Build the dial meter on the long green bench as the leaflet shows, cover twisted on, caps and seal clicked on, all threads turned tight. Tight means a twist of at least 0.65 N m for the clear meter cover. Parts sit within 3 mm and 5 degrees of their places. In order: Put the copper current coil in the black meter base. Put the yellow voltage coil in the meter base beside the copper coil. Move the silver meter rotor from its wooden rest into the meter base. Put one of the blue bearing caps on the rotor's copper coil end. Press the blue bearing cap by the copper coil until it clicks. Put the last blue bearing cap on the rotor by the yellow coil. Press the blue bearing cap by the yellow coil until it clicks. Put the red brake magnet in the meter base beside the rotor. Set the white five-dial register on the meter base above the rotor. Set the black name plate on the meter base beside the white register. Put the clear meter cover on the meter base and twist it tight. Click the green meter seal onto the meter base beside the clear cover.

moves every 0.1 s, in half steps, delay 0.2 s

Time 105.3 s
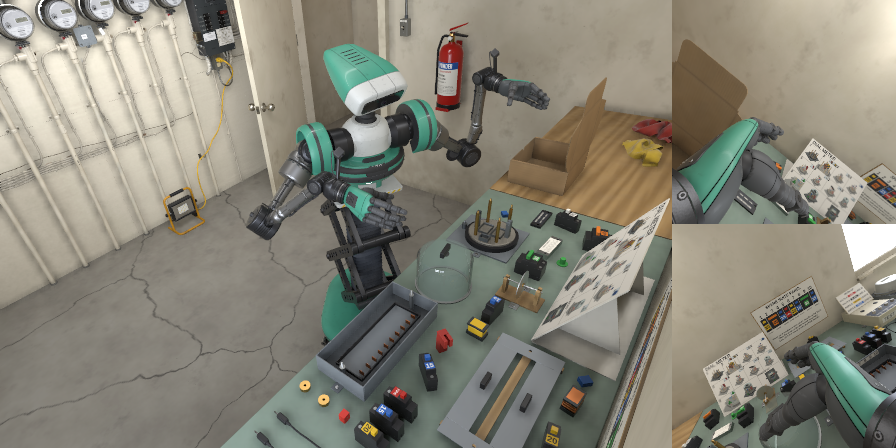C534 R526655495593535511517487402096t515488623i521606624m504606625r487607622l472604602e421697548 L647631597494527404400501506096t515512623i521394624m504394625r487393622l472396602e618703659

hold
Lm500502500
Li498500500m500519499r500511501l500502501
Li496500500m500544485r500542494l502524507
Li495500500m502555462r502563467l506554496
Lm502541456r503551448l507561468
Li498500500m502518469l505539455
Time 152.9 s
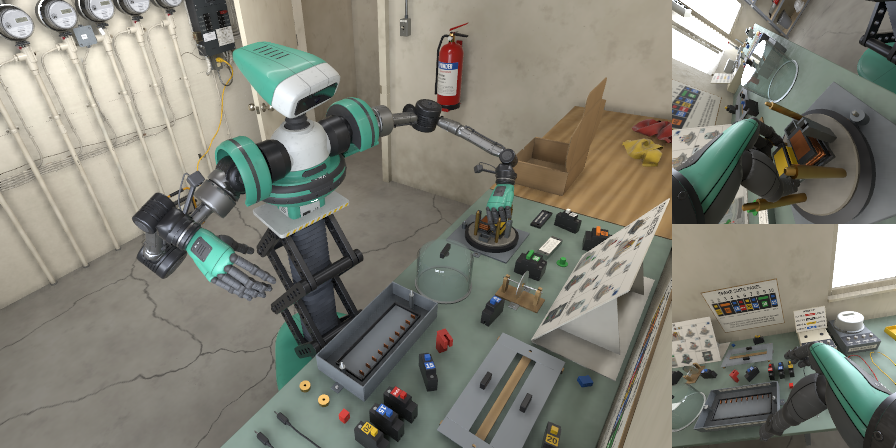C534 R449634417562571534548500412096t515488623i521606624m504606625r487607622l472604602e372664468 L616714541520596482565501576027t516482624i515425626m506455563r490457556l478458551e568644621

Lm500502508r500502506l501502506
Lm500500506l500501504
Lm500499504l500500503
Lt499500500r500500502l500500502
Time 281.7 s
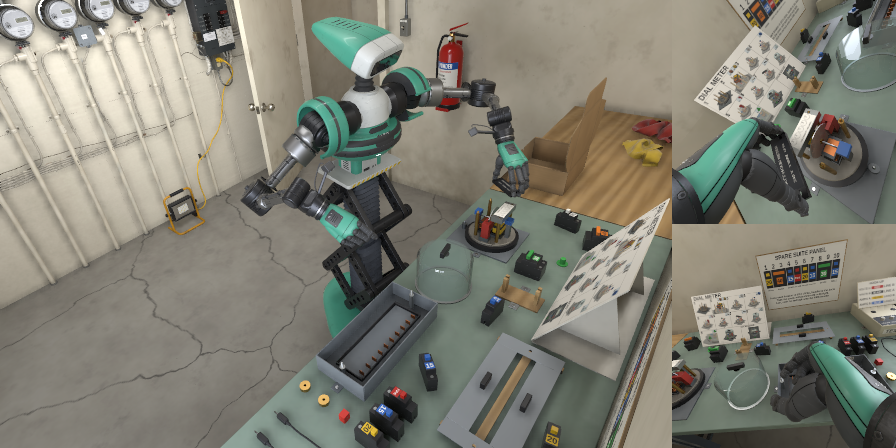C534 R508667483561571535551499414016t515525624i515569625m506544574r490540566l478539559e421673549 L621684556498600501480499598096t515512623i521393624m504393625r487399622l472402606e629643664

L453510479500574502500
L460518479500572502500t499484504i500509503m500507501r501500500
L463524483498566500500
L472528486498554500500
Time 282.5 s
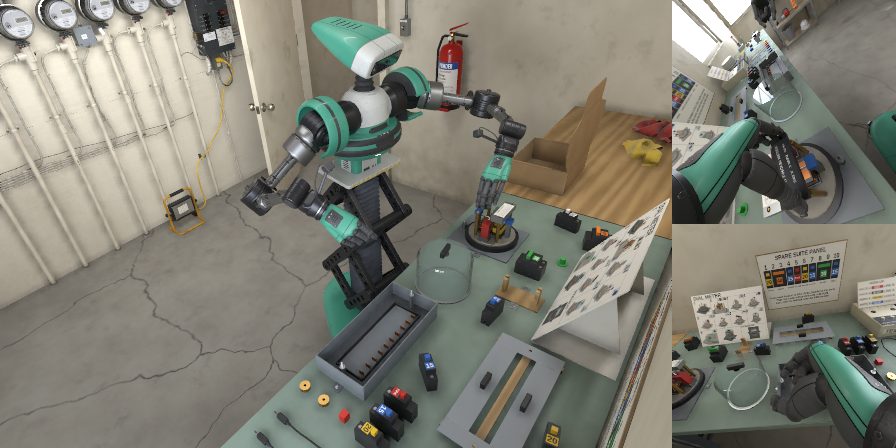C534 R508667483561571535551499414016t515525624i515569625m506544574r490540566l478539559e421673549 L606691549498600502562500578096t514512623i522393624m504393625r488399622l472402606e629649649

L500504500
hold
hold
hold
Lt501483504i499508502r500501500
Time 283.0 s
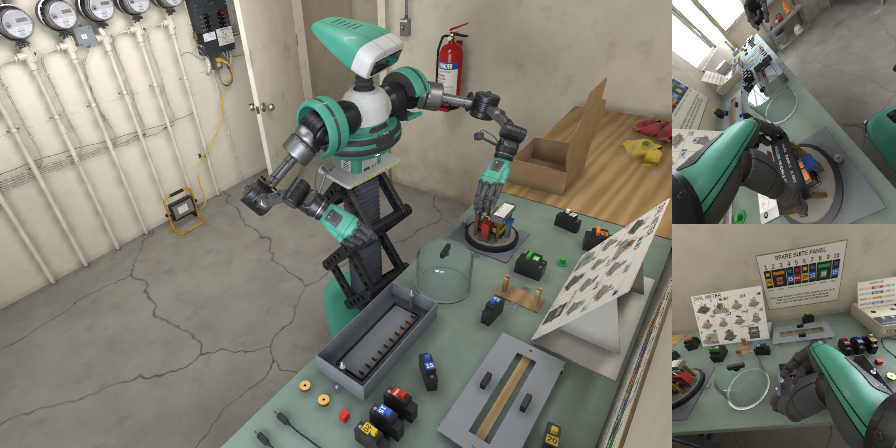C534 R508667483561571535551499414016t515525624i515569625m506544574r490540566l478539559e421673549 L605692549498600502564500577096t514512623i522393624m504393625r488399622l472402606e628650648

hold
hold
hold
L500502500i499505502
L500504502498498500500
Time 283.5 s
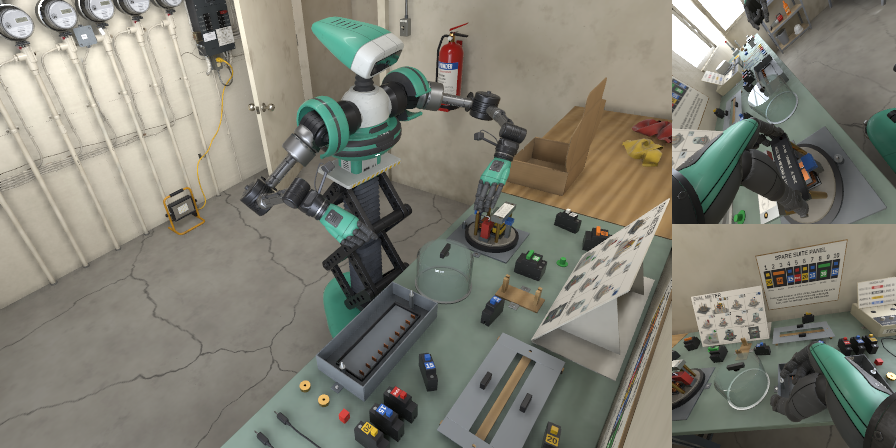C534 R508667483561571535551499414016t515525624i515569625m506544574r490540566l478539559e421673549 L605692549498600502564500577096t515513623i521395624m504394625r487400622l472402606e628650648

L500508502
L500510502498500499500
L498510500497500495500
L498510500494500491500
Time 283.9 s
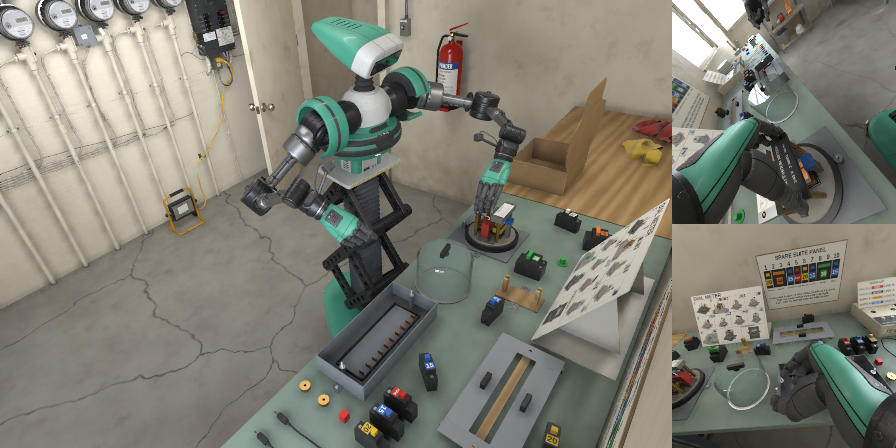C534 R508667483561571535551499414016t515525624i515569625m506544574r490540566l478539559e421673549 L605694549498600501564501577096t515512623i521394624m504394625r487400622l472402606e628650648

L498510500491500490500
L502510500491500490500
L502508500494500491500
L503508497495500495500
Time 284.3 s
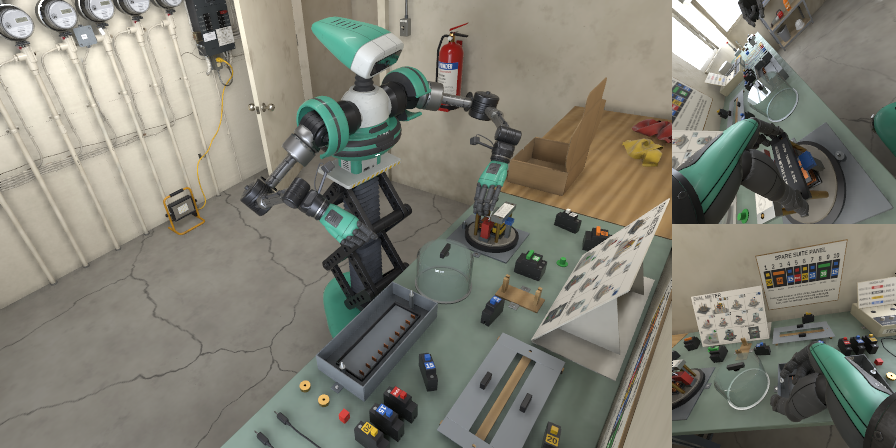C534 R508667483561571535551499414016t515525624i515569625m506544574r490540566l478539559e421673549 L605696549504600496564501577096t515512623i521394624m504393625r487400622l472402606e628651650

L505508497497498497500
L505510497
hold
L505510497
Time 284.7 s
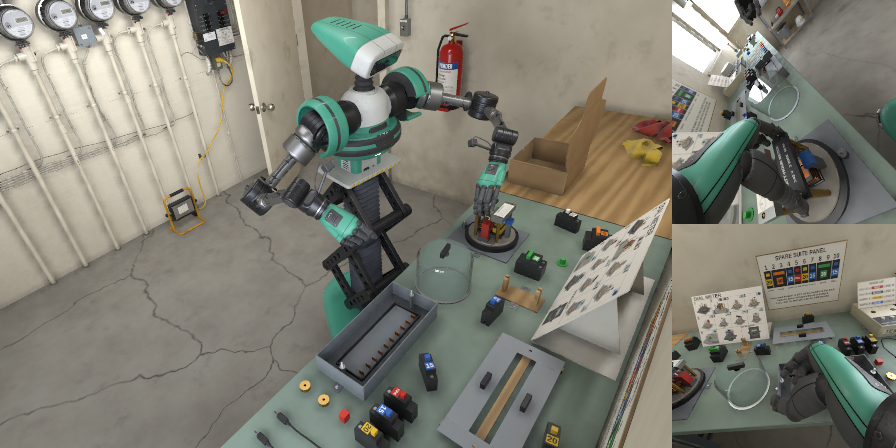C534 R507666483561571535551498414016t515525624i515569625m506544574r490540566l478539559e421673549 L605696549507599493564501577096t515512623i521393624m504393625r488400622l472402606e628651651

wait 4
Lt500491502i500503501m500503500
Lt499500500i500499500m500500501l500499500
Lt500501500m500499500r500499500
R502500500 Lt500501500i500498499m500498499r500498500l500498499
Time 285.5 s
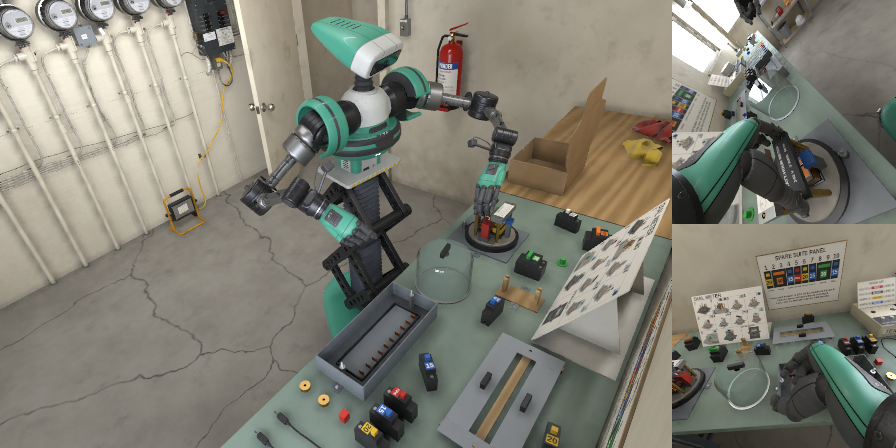C534 R507666483561571535551498414016t515525624i515569625m506544574r490540566l478539559e421673549 L606697549507599493564501577096t516513623i522393624m505393625r488400622l472402606e628651651

Lt500501500i500498499m500498498r500497500l500498499
Lt500501499i500497498m500497498r500496500l500498499
Lt499509495i499491494m500492495r500487496l500492495
Lt500511492i499484489m499491494r500486494l500486490
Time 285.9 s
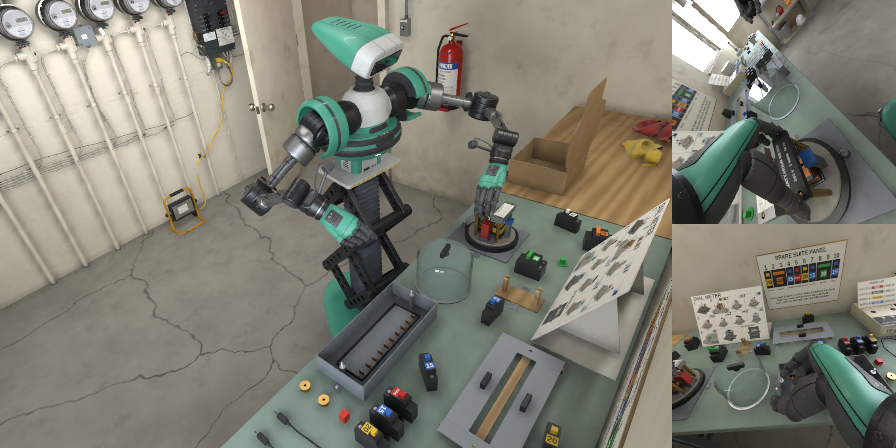C534 R508667483561571535551499414016t515525624i515569625m506544574r490540566l478539559e421673549 L606697548507599493564501577096t516517622i522391623m505391624r488398622l472400605e628651651

Lt498507494i500483487r500488494
Lt499502498i500496495r500493496
Li500503502r500497498
Lt501499500l499496497
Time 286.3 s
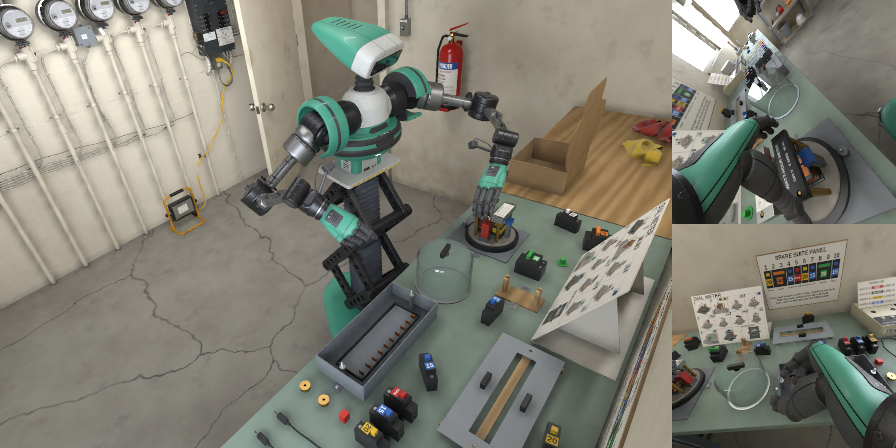C534 R508667483561571535551499414016t515525624i515569625m506544574r490540566l478539559e421673549 L606698548507599493563501577096t515526616i521377613m504382618r487383616l473389597e628651651

Li500503502
hold
Li500501500
hold
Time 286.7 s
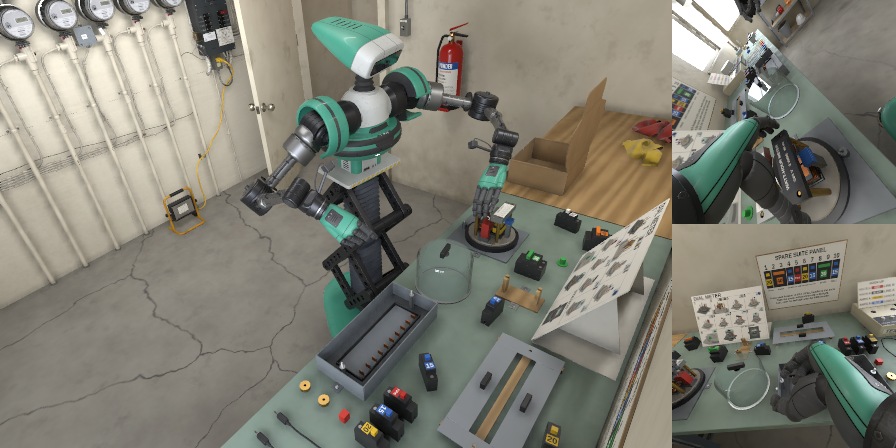C534 R508667483561571535551499414016t515525624i515569625m506544574r490540566l478539559e421673549 L606698548507599493563501577096t515524616i521382616m504382618r487381614l472385594e628651651

hold
L500492500
L500482500
L500468500e504484501
L500458502e506480499
L500452502e505478497
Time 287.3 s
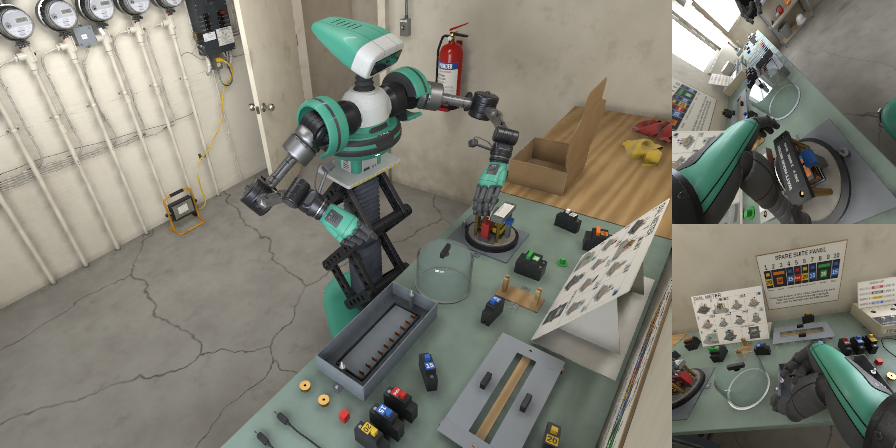C534 R508667483561571535551499414016t515525624i515569625m506544574r490540566l478539559e421673549 L606696548507599493564501577096t515524616i521382617m504382618r487381614l472385594e628651651

L500452500
L500460500
L498476500
L500486500
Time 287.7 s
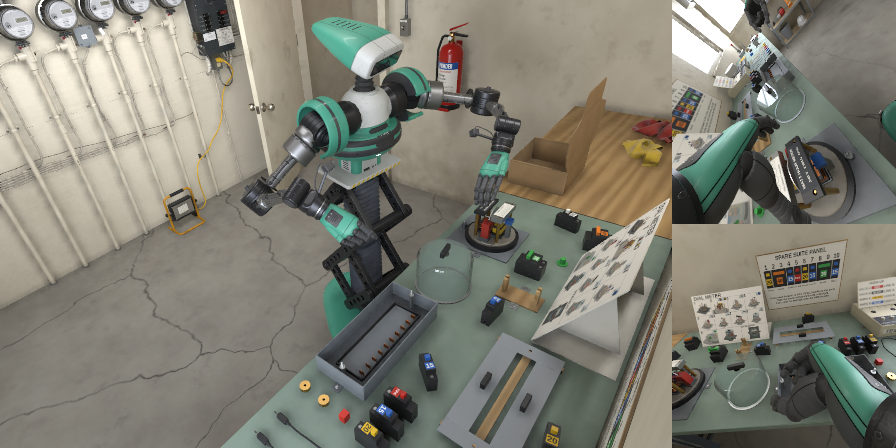C534 R508667483561571535551499414016t515525624i515569625m506544574r490540566l478539559e421673549 L606686548507599493563501577096t515524616i521382617m504382618r487381614l472385594e629647651

hold
hold
hold
hold
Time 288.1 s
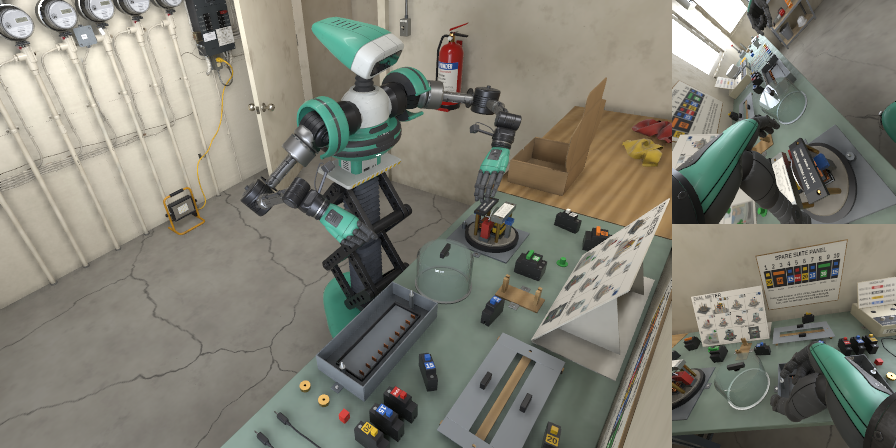C534 R508667483561571535551499414016t515525624i515569625m506544574r490540566l478539559e421673549 L606684548507599493564501577096t515524616i521382617m504382618r487381614l472385594e629646651

Rt500499500i500502500m500500501
Rt500491502i500511502m500501510r500499505l501499501
Rt500478502i502523502m498514535r500500523l502497513
Rt500469500i502527500m497537547r498523549l499509538
Rt500472497i506525497m498557538r497556550l493541547
Rm500543516r498558530l491565528
Ri503507498m501526502r500540507l494554505
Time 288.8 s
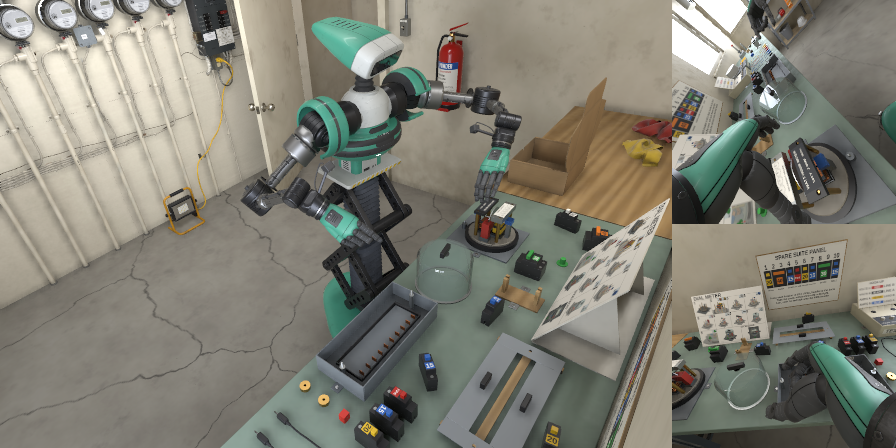C534 R508667483561571535551499414054t515505627i517591628m504556609r489541593l480536576e421673549 L606684548507599493564501577096t515524616i521382617m504382618r487381614l472385594e629646651

Rm500512499r501519498l499528493
Rr500511498l500509495
hold
Rm500501500l500502499
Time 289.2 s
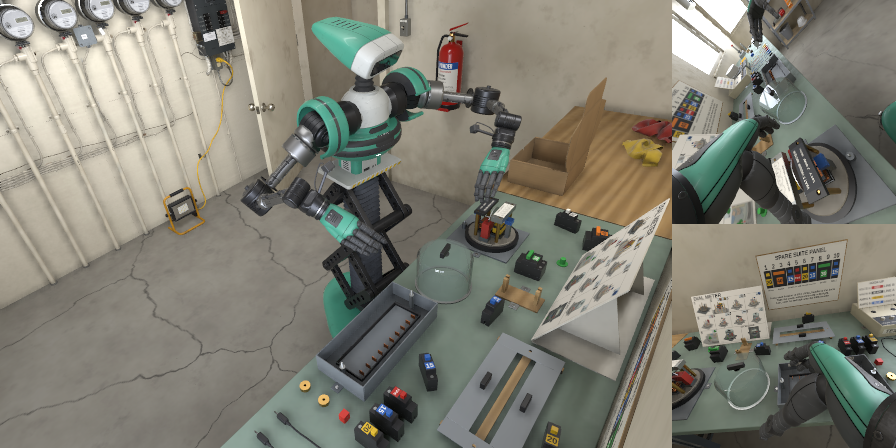C534 R508667483561571535551499414096t515488623i521605625m504603625r488601623l472601604e421673549 L606684548507599493564501577096t515524616i521382617m504382618r487381614l472385594e629646651

R506498500499498502500t500510501i500494501m500494500r500494500l500498502 L503498505500498502500
R519496501496496507500t500516501i500489501m500488500r500487500l501492504 L509494512503490505500
R540492504491490513500t500515501i500489500m500488500r500487500l501492504 L523486527507478511500
R565488511486486520500t500512500i500493499m500488500r500488500l501494503 L536478543510466516500
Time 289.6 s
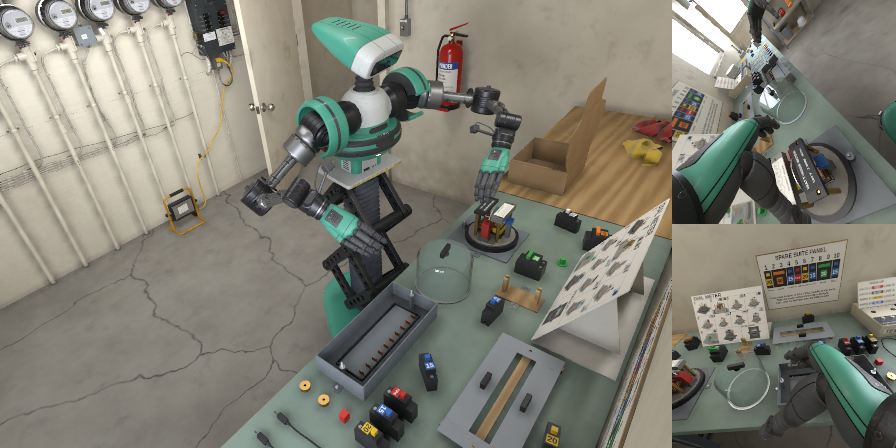C534 R508667483561571535551499414096t515490624i521603625m504605625r487605621l472604602e421673548 L606684549507600493563501577096t515524616i521382617m504382618r487381614l472385594e629646651

R571486511485484520500t500513500i500492499m500488500r500488500l500494503 L541478547509462518500
R558490510486488518500t500514500i500488500m500488500r500488500l500493503e498426453 L533482539506468517500
R543496508489490513500t500513500i500488500m500488500r500488500l500490502 L524488529505476513500
R539498507490490511500t500510500i500488500m500488500r500488500l500488501 L520488524505480511500
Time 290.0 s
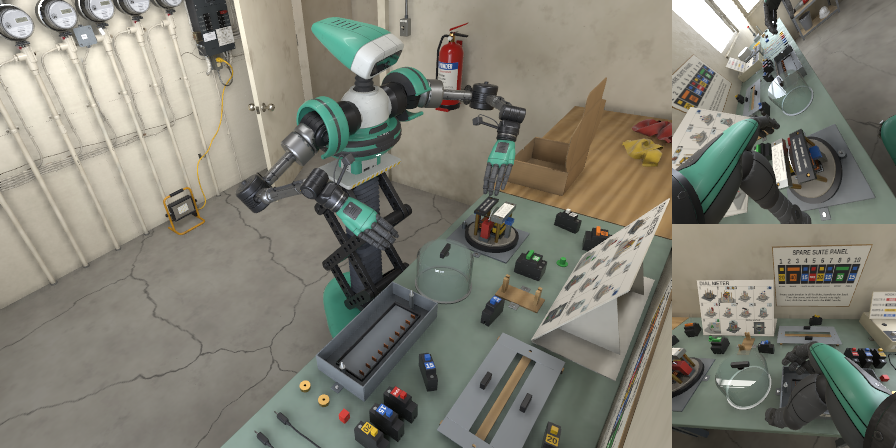C534 R518665485548581534559499419066t515509624i521590625m504589625r488588621l472595607e421663539 L612680556498600499546501589096t515524616i521382617m504382618r487381614l472385594e629644659

R539496507490490511500t500509500i500488500m500488500r500488500l500489500 L520488524505480511500
R541494508490490511500t500499500i500495500m500496500r500496500l500490500e501370471 L523488525505480511500
R539496507488492511500t500504499i500497499m500499499r500496500l500490500e508314482 L524490529505478513500
R543500506485490514500t500501500i500497500m500496500r500497500l500498500e534302487 L528488536504474516500
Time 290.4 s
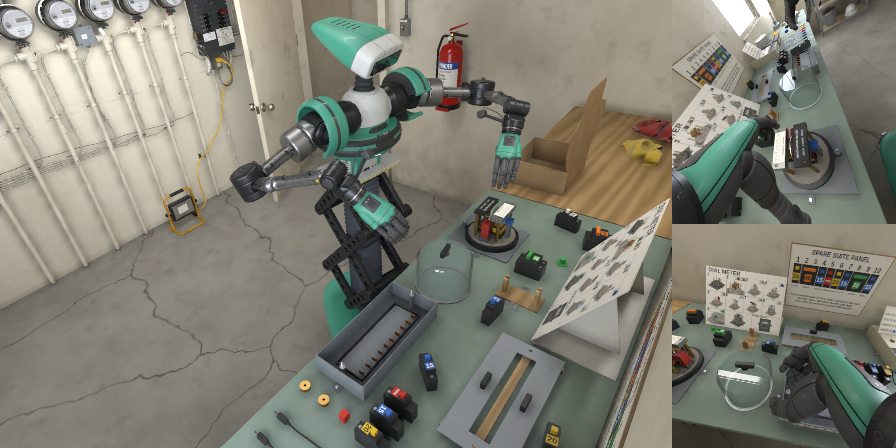C534 R526665486538587531564499423036t515523624i521574625m504573625r488573622l472580609e422648532 L617678561489599502531502595096t515524616i521382617m504382618r487381614l472385594e629642665

R554504511484488517500t500503500i500496500l500496500 L533486541502470518500
R564506515484486517500t500502500 L536484543503468520500
R574512514480482519500t500505499m500499499 L541484549502460522500
R591520516473478523500t501511498i500495499m500498499 L551482563499448529500
